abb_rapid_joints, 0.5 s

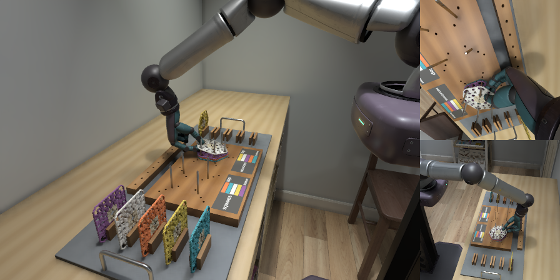R joints 19 77 36 61 -50 76 -8, 547 -64 73, -73 -43 -52, 46 25 -85, 4, tips 15 37 125, 23 56 125, 7 56 126, -10 43 56, -22 42 51. Torso joints 807. Base. Camera 277 588 421, 30 -85 -43, -94 -34 0
MoveAbsJ [19.4,76.9,36.4,60.8,-49.6,75.9,-7.8], vmax, fine, tool0;
g_MoveTo 4.3;
Set_thumb [14.8,37.0,124.6];
Set_index [23.2,56.2,125.3];
Set_middle [6.6,56.4,125.6];
Set_ring [-10.0,43.0,56.2];
Set_little [-22.0,41.5,50.7];
Set_torso [806.6];
Set_base [0.0,0.0,0.0];

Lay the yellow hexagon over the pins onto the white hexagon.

MoveAbsJ [32.8,69.6,41.7,80.9,-53.2,48.5,-5.4], vmax, fine, tool0;
g_MoveTo 14.2;
Set_thumb [14.8,32.5,124.6];
Set_index [23.2,62.2,125.3];
Set_middle [6.6,62.4,125.6];
Set_ring [-10.0,40.3,63.0];
Set_little [-22.2,40.6,56.5];
Set_torso [805.1];
Set_base [-0.1,0.1,0.0];
